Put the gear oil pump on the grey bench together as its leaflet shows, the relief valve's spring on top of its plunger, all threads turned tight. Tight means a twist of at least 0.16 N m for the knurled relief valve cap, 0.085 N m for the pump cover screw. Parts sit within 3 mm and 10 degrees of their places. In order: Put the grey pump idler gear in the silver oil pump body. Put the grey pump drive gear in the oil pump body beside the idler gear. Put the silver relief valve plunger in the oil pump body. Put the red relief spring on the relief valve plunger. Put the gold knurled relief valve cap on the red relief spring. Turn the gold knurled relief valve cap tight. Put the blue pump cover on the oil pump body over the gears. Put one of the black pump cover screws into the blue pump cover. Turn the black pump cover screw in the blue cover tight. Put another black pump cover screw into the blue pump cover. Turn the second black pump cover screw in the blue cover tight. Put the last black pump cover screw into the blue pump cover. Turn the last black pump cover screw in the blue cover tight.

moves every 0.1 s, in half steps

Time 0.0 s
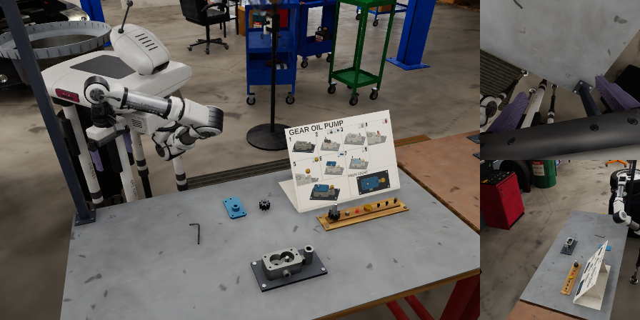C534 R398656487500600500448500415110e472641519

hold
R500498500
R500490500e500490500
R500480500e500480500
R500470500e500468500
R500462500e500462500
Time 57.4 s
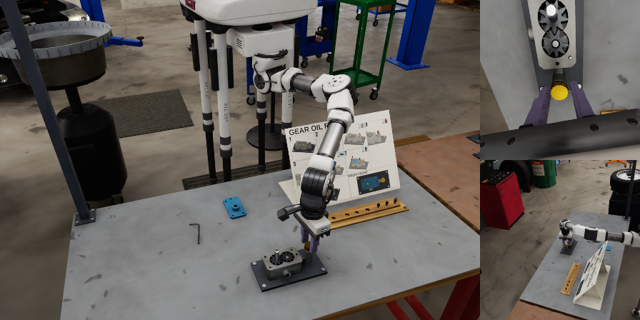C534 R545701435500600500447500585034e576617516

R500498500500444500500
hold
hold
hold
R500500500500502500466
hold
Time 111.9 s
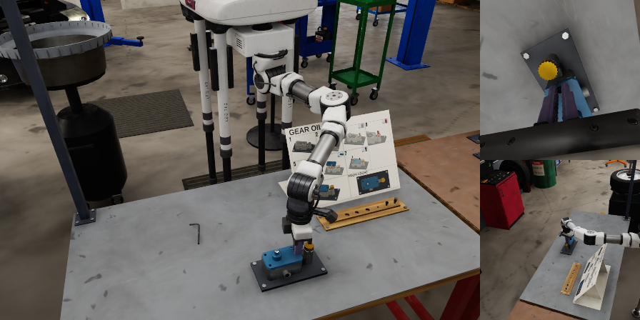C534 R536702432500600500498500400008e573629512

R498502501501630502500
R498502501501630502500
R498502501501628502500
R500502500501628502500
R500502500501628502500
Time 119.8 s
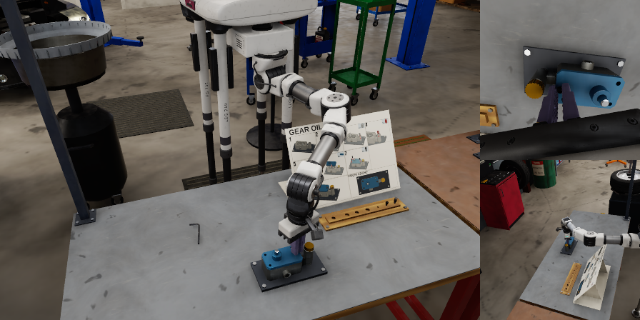C534 R536703432500600500414500449009e574631513

R500500500501628502500
R500500500500620500500
R500500500500580500500
R500500500500534500500
hold
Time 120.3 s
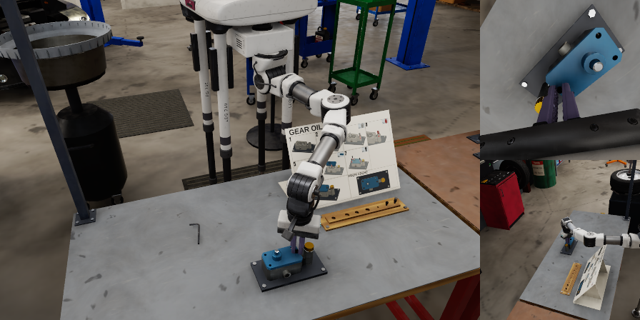C534 R536703432500600500403500526009e574632513

hold
R500500500500500500510
R500500500500500500508
hold
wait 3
R500500500500492500500
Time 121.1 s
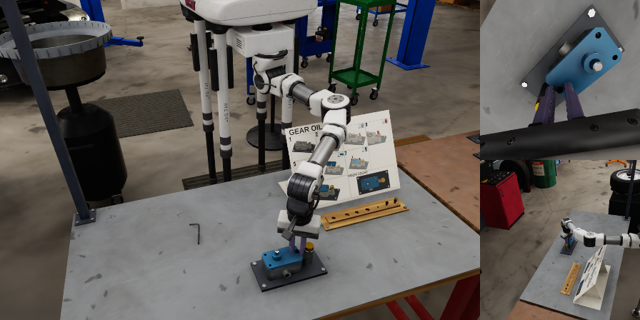C534 R536703432500600500403500526017e574632513

R500500500500452500500
R500500500500406500500
R500500500499378498500
R500500500499372498500
R498500501499370498500
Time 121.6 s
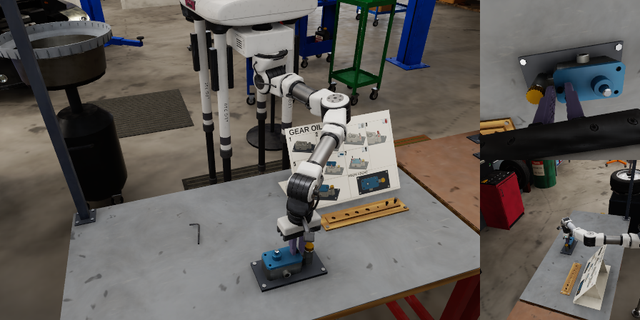C534 R536703432500600500407500463017e574631513

R500500500500370500500
R500500500500370500500
R502500499500372500500
R500500500499372498500
R500500500499372498500
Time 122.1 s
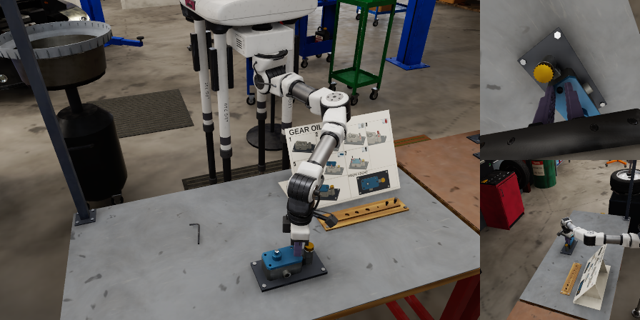C534 R536703432500600500503500400017e573630513

R498500501499372498500
R500500500500370500500
R500500500499370498500
R500500500499372498500
R498500501499372498500
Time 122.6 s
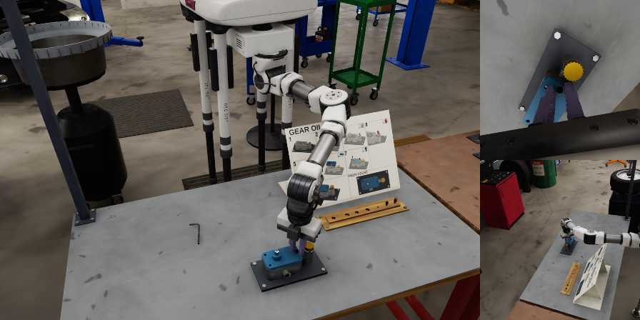C534 R536703432500600500591500458017e573628512

R500500500499372498500
R500500500499372498500
R500500500498372499500
R500500500498370499500
R502500499500370500500
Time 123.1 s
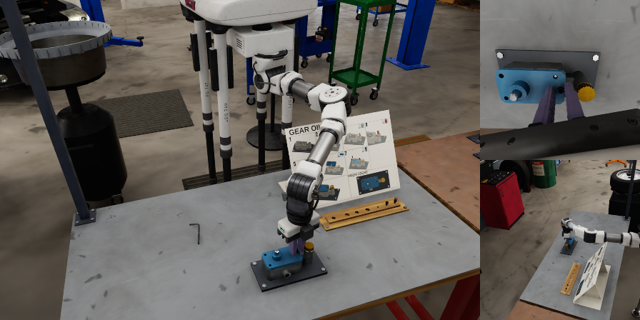C534 R536703432500600500578500562017e573625512

R500500500500372500500
R500500500499372498500e494480500
R500500500499372498500
R500498500499370498500
R500500500500370500500
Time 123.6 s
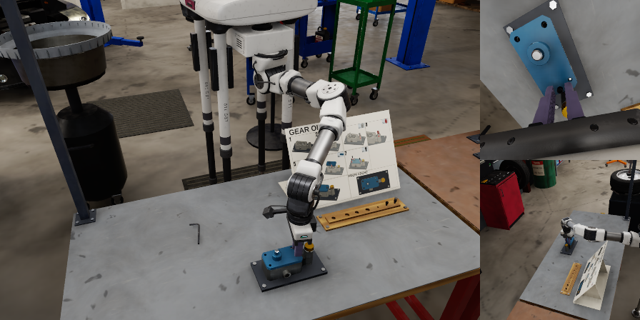C534 R536703431500600500479500598017e571621512

R500500500500380500500
R500500500500422500500
R500500500500466500500
hold
R500500500
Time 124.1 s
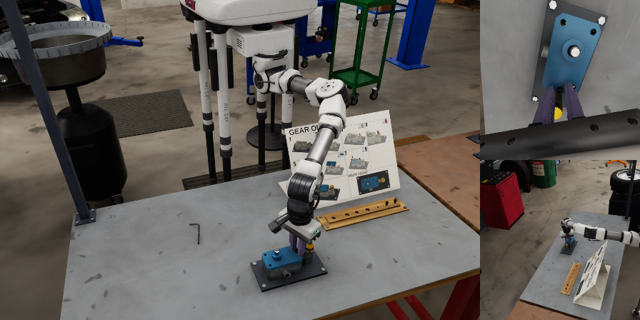C534 R536703432500600500429500571017e570620512

hold
R500500500500500500483
R500500500
hold
hold
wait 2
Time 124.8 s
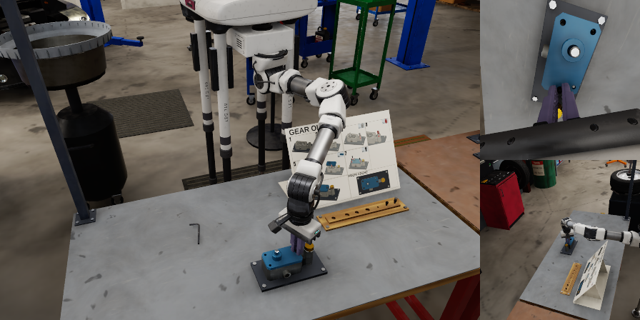C534 R536703432500600500429500571009e570620512

R500500500500528500500
R500500500500574500500
R500500500500612500500
R500500500501626502500
R500500500501628502500
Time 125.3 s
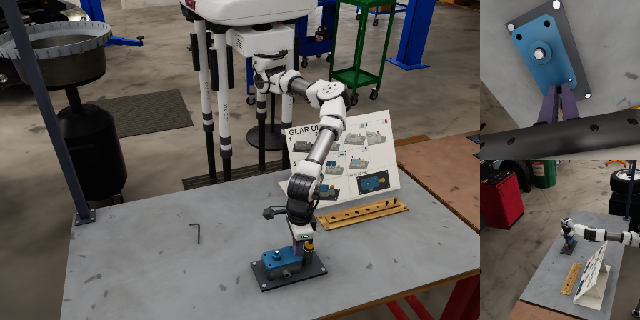C534 R536703432500600500497500600009e571622512

R500500500501628502500
R500500500500628500500
R500500500501628502500
R500500500501628502500
R500500500501628502500
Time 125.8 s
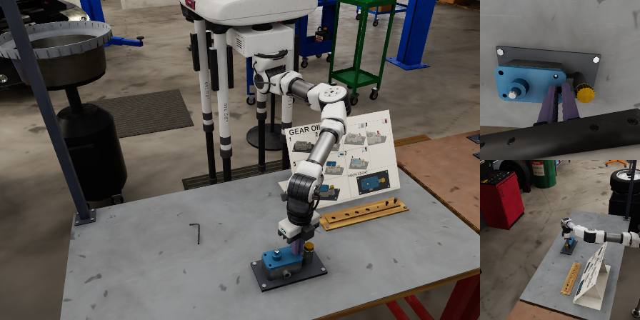C534 R536703432500600500588500548009e572625512

R500500500501630502500
R500498500501630502500
R500498500501628502500
R500498500501628502500
R500498500501628502500
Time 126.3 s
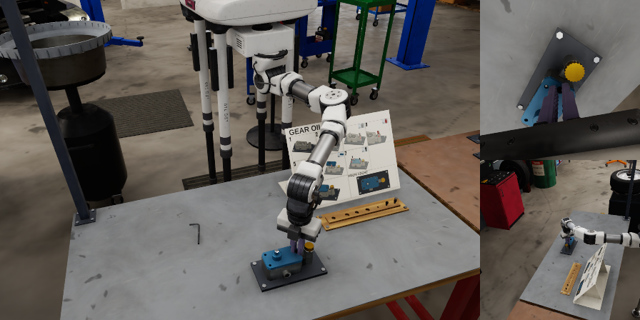C534 R536703432500600500582500443009e573628512

R500498500501628502500
R500498500501628502500
R500498500501630502500
R500498500501630502500
R500498500501628502500
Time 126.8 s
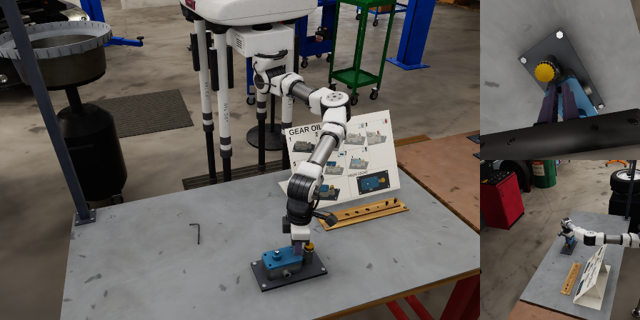C534 R536703432500600500485500401009e574630513

R500498500501628502500
R500498500501628502500
R500498500501628502500
R500498500500628500500
R500498500500630500500
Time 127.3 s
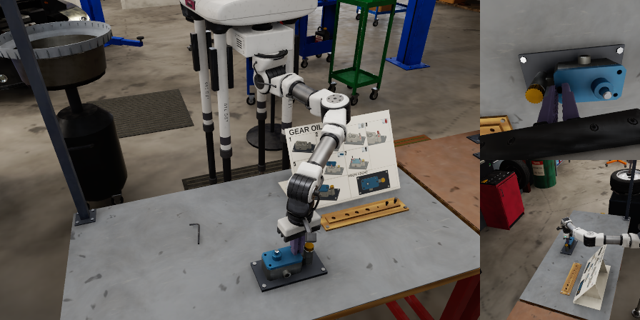C534 R536703432500600500405500468009e574631513

R500498500501630502500
R500498500501602502500
R500498500501554502500
hold
R500498500500502500500
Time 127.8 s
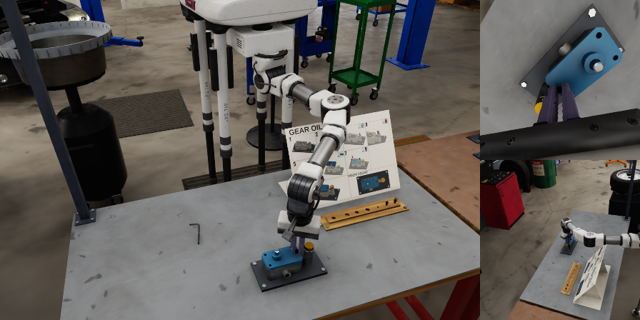C534 R536703432500600501403500526009e574632513

hold
R500498500500500500510
R500498500500500500508
hold
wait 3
R500500500500492500500
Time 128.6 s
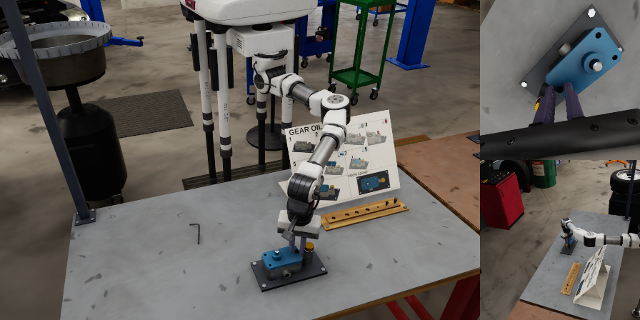C534 R536703432500600501403500526017e574632513

R500500500499452498500
R500500500499406498500
R500500500499380498500
R500500500500374500500
R500500500499372498500
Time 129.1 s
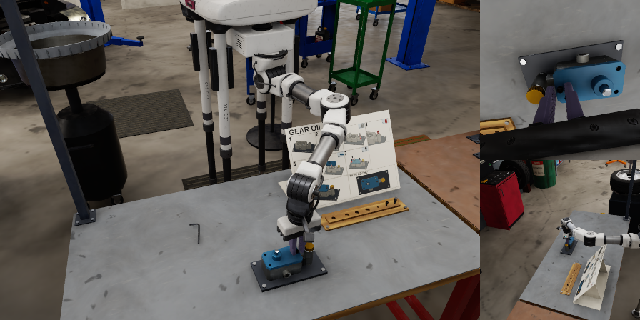C534 R536703432500600500411500454017e574631513

R500500500499372498500
R498500501499374498500
R500500500498374501500
R500498500498374499500
R502498499499372498500
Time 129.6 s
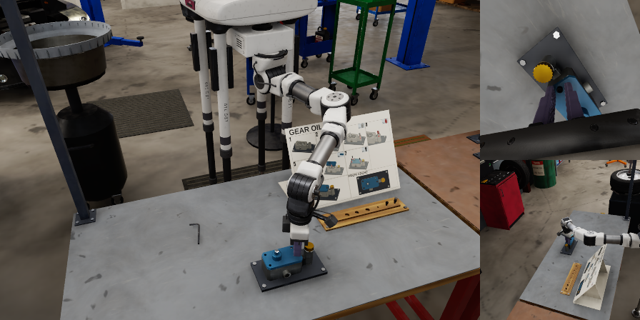C534 R536703432500600500500500400017e574630513

R498498501500374500500
R500500500500374500500
R500500500499374498500
R500500500499372498500
R500500500499372498500
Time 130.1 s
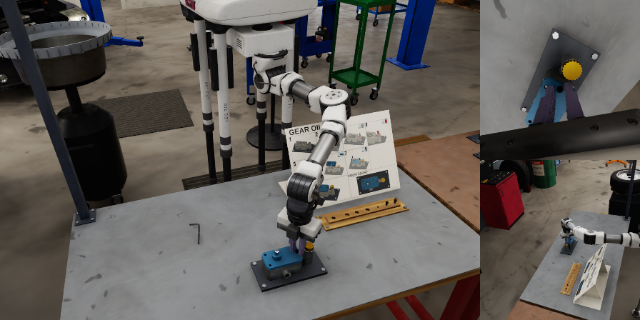C534 R536702432500600500589500454017e573628512

R500500500500374500500
R500500500500374500500
R500498500499374498500
R500498500499372498500
R498500501499372498500
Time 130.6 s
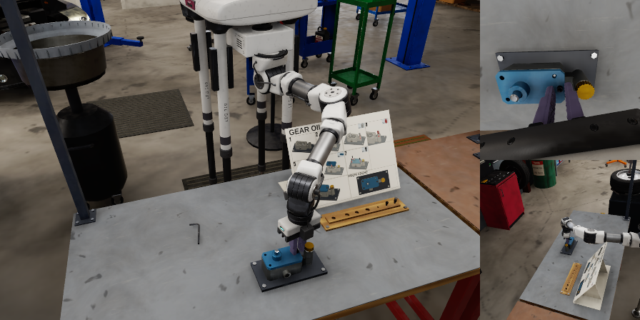C534 R536702432500600500582500558017e573625512

R500500500499374498500
R500498500499374498500
R500500500499374498500e491480496
R500500500500380500500
R500498500500422500500
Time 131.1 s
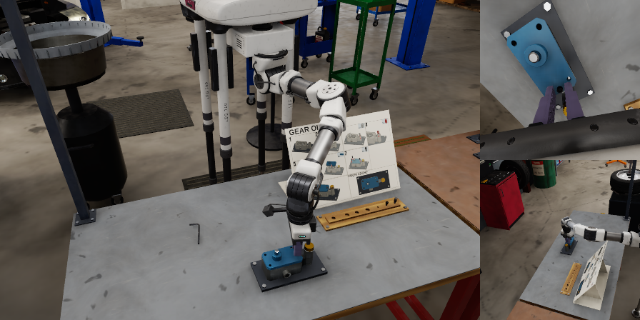C534 R536702432500600500488500599017e571622512

R500500500500466500500
hold
hold
hold
R502500499500502500484
hold
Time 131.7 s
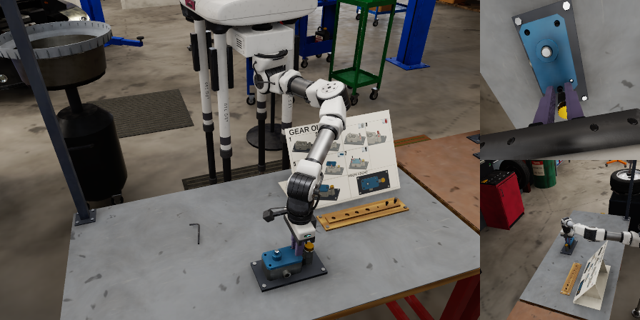C534 R536702432500600500474500596017e571621512

R500500500500500500500
hold
hold
hold
R500500500500526500500
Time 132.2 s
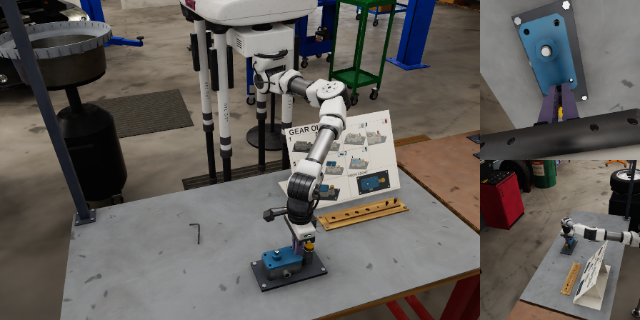C534 R536702432500600500474500596008e571621512

R500500500500572500500
R500500500501610502500
R500500500501624502500
R500500500501624502500
R500500500501624502500
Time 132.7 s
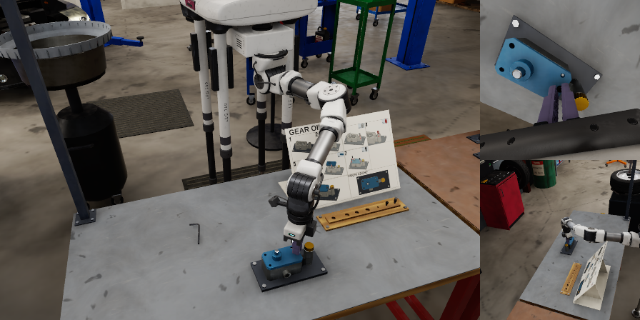C534 R536702432500600500555500584008e572624512

R500500500501626502500
R500500500501626502500
R500500500501626502500
R500500500501626502500
R500500500501626502500
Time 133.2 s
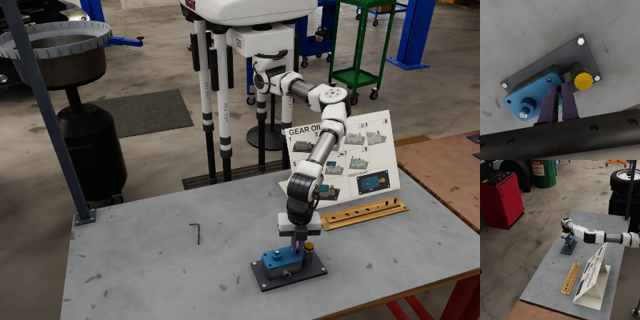C534 R536702432500600500600500491008e573627512

R500500500501626502500
R500500500501626502500
R500500500501626502500
R500500500501626502500
R500500500501626502500
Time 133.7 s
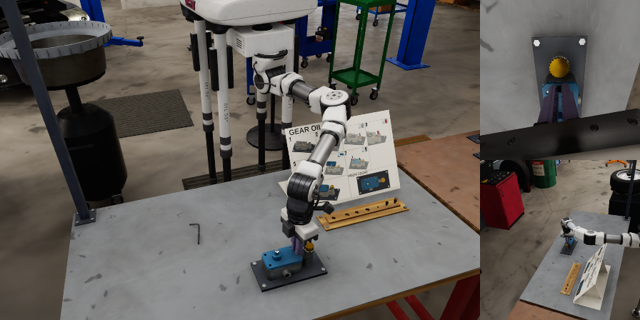C534 R536702432500600500539500408008e573629513

R500500500501614502500
R500500500500596500500
R500500500500582500500
R500500500500576500500
R500500500501574502500
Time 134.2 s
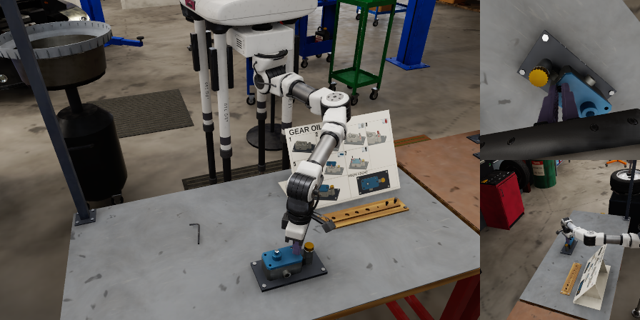C534 R536702432500600500458500409008e574630513

R500500500501572502500
R500500500501572502500
R500500500500574500500
R500500500500492500500
hold
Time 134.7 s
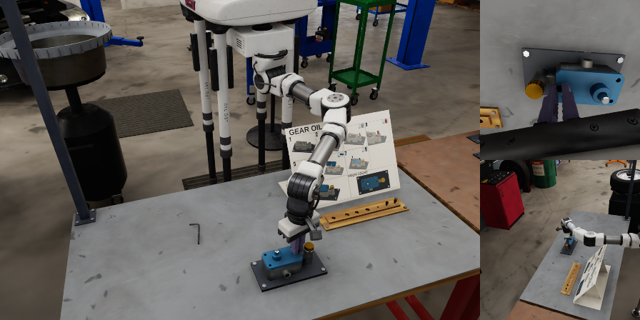C534 R536702432500600500417500444008e574631513

hold
hold
hold
R500500500500510500500
R500500500500522500500
R500500500500530500500
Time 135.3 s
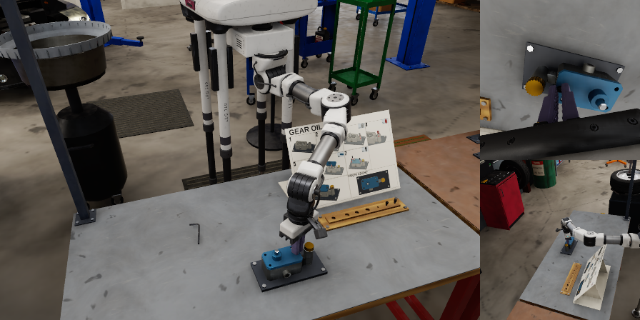C534 R536702432500600500426500433008e574631513

R500500500500528500500
R500500500500518500500
R500500500500508500500
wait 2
R500500500500500500510
R500500500500500500508
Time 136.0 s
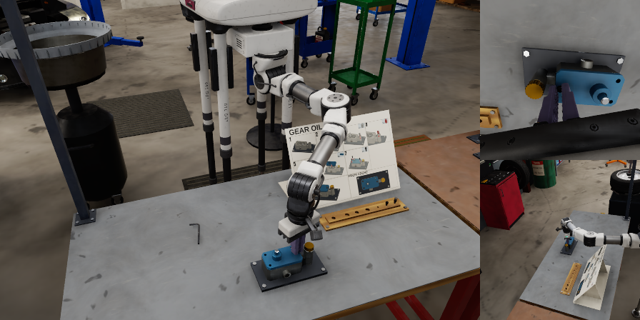C534 R536702432500600500418500443008e574631513

hold
hold
hold
hold
R500488500
R500468500
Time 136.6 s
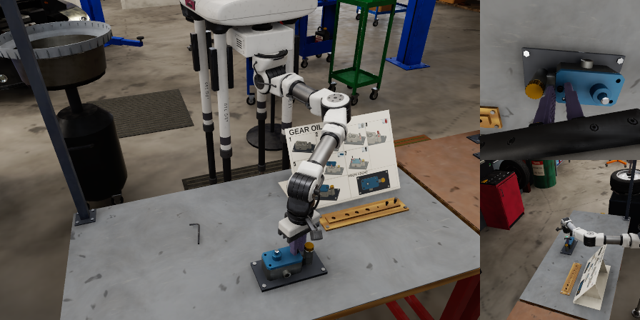C534 R536702432500600500418500443016e574631513

R513452509500488500500
R536452525500468500500
R562466545500444500500
R581482559500426500500
R588498565500416500500
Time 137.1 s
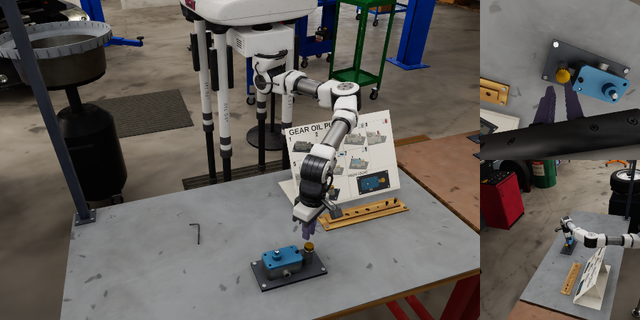C534 R546693439500600500441499419016e585624521

R591506568500414500500
R591510568500412500500
R591512568502412499500
R591512566502414499500
R591512566500414500500
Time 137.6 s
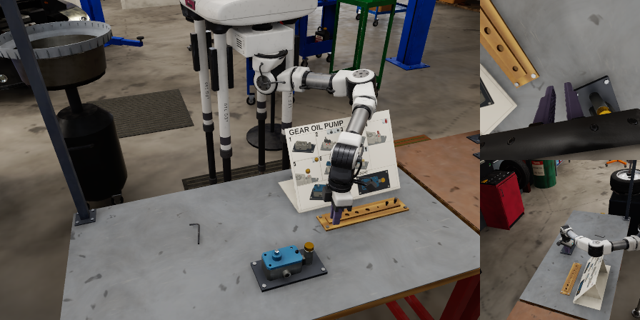C534 R569695456500600500512500401016e601621539

R593512568500414500500
R593512568500412500500
R591512568502412499500
R591512568502414499500
R591512568500414500500
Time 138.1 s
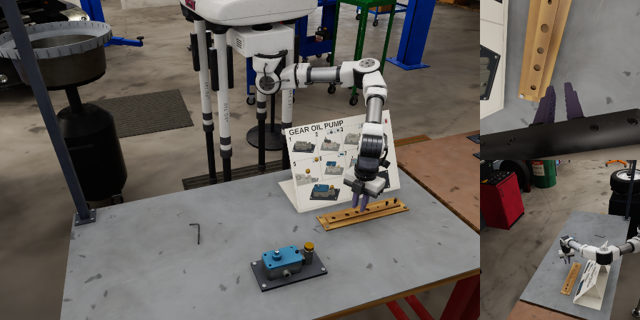C534 R593698472500600500577500436016e610619559

R591512568500414500500
R591514566500414500500
R588516565500416500500
R583518560502420499500
R573522554502430499500
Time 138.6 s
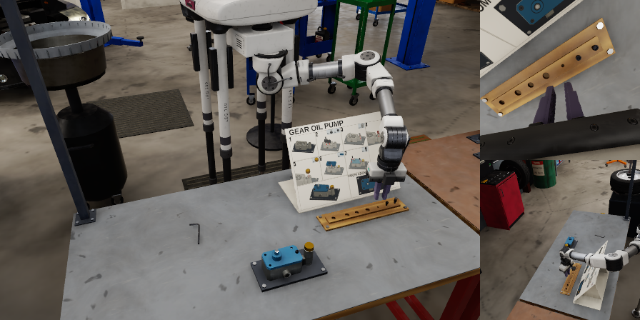C534 R615702489500600500600500504016e615618575

R555526541500448500500
R537528527499470498500
R521524515499486498500
hold
hold
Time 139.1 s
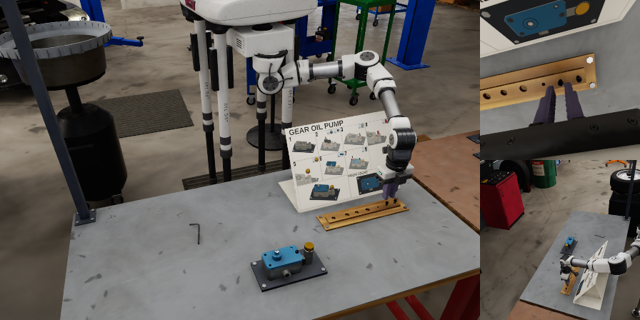C534 R624707495500600500595500530016e616620580

hold
R502514499
R502530499
R502536499
R499528498
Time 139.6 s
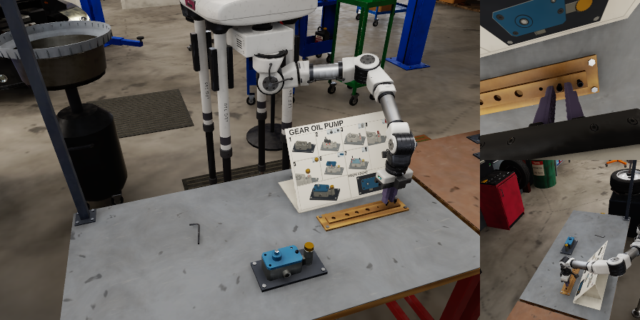C534 R625712495500600500595500530016e616622579

R498516499
hold
R500500500
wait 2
R500500500501500502484
hold
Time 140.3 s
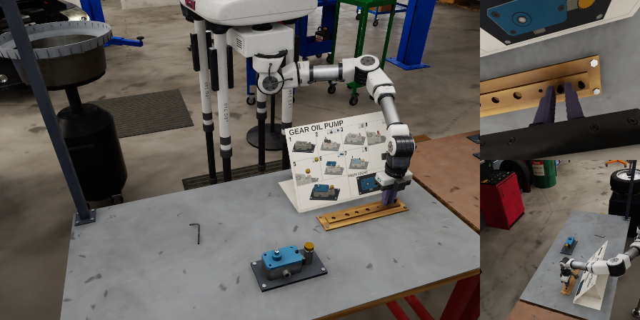C534 R624714495500600500595500530016e616623579

hold
hold
hold
hold
R500488500
R500466500
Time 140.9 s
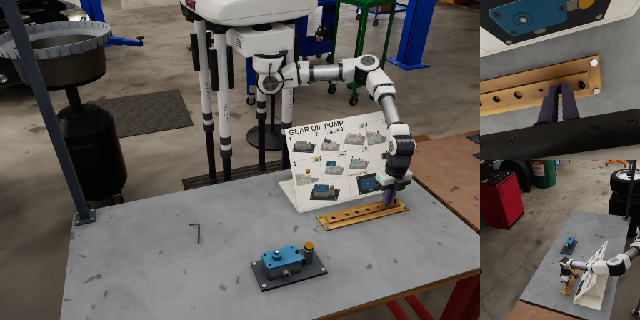C534 R624712495500600500595500530009e616623579

R495438497499496498500
R487418491500492500500
R467412480502486499500
R447414467502484499500
R423428455500484500500
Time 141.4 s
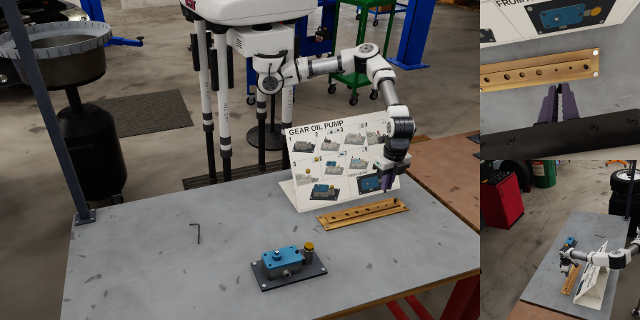C534 R616693490500600500592499539009e614612578

R410446446500482500500
R403464442500482500500
R400476440500482500500
R398482439500482500500
R398482439500482500500
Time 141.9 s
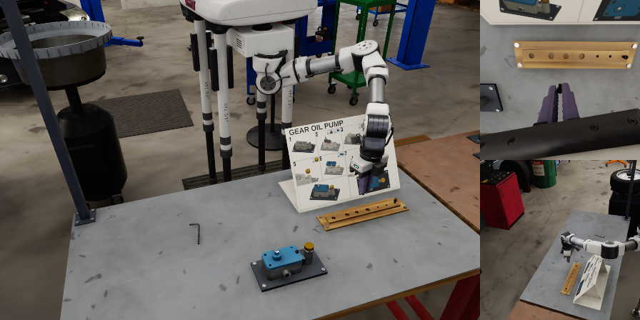C534 R592685476501600500585499553009e609605564

R398482439500482500500
R400482438498484501500
R398484439498484501500
R398484439500482500500
R398484439500482500500
